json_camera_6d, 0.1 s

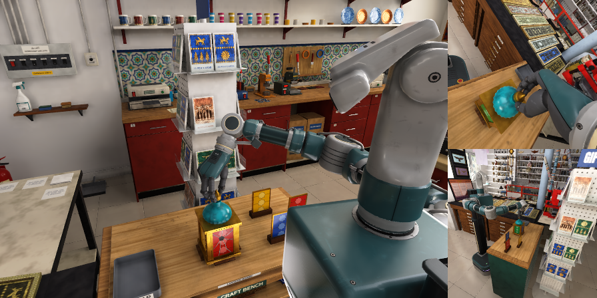R -24 143 811, 1 91 41, -65 32 -69, 19, tips 14 29 124, 24 64 126, 5 62 125, -10 43 56, -22 42 51. Base. Camera 1482, -2 -92 -40
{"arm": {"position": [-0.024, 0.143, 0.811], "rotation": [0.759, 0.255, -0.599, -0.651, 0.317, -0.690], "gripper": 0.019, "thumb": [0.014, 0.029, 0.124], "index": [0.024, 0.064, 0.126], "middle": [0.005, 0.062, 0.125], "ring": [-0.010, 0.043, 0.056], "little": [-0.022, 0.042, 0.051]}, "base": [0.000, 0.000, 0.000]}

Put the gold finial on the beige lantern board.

{"arm": {"position": [-0.024, 0.141, 0.808], "rotation": [0.978, 0.066, -0.200, -0.210, 0.394, -0.895], "gripper": 0.004, "thumb": [0.017, 0.048, 0.118], "index": [0.022, 0.050, 0.122], "middle": [0.005, 0.053, 0.121], "ring": [-0.010, 0.044, 0.056], "little": [-0.021, 0.042, 0.051]}, "base": [0.000, 0.000, 0.000]}
